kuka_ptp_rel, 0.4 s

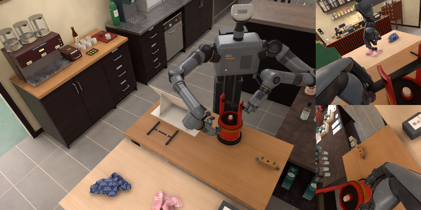R joints 73 61 -66 69 133 -94 30, 556 -198 307, -82 45 -35, 54 40 -74, 43, tips 17 17 123, 26 76 125, 6 77 125, -13 40 67. L joints 43 52 -40 136 60 -74 47, 460 3 310, -13 -21 -97, -80 59 -2, 10, tips 16 -32 123, 25 -59 125, 6 -58 124, -13 -42 57. Torso joints 777. Base. Camera 1499 -364 1361, -73 -11 -68, -4 99 -12

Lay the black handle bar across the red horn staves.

R: GRIP(43.0)
L: PTP_REL {A1 0.23, A2 -0.50, A3 -0.63, A4 0.26, A5 -0.75, A6 -0.22, A7 0.74}
L: GRIP(0.0)
